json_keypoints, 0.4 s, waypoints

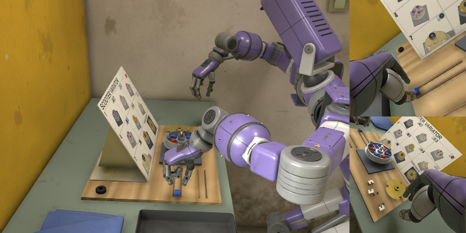R 471 -271 149, 0 0 -100, 82 57 0, 29, tips 15 25 124, 23 69 126, 6 69 125, -10 40 66. L 520 219 62, 0 0 -100, -100 -8 0, 11, tips 15 -28 124, 15 -65 125, 6 -44 74, -10 -41 66. Base. Camera 441 1114 657, 9 -91 -40, -99 -11 2
{"right": {"points": [471.2, -270.5, 269.2, 451.1, -284.6, 149.3, 490.8, -256.7, 149.2], "thumb": [14.7, 25.0, 124.3], "index": [23.5, 68.5, 125.6], "middle": [6.1, 68.5, 125.1], "ring": [-9.9, 40.1, 65.6]}, "left": {"points": [520.1, 219.6, 181.6, 504.2, 218.1, 61.7, 535.6, 220.4, 61.6], "thumb": [14.9, -28.1, 124.4], "index": [15.2, -65.4, 125.2], "middle": [6.2, -43.8, 74.3], "ring": [-10.2, -40.6, 65.7]}, "base": [0.0, 0.0, 0.000]}

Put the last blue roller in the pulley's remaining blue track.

{"right": {"points": [471.3, -270.5, 269.2, 451.1, -284.6, 149.2, 490.8, -256.7, 149.1], "thumb": [14.9, 25.1, 124.3], "middle": [6.1, 68.7, 125.2], "ring": [-9.9, 40.7, 65.2]}, "left": {"points": [519.6, 220.4, 153.9, 502.4, 218.3, 33.9, 536.4, 221.7, 33.9], "thumb": [14.9, -26.1, 124.4], "index": [15.2, -67.4, 125.2], "middle": [6.1, -43.9, 74.4], "ring": [-10.2, -40.6, 65.8]}}
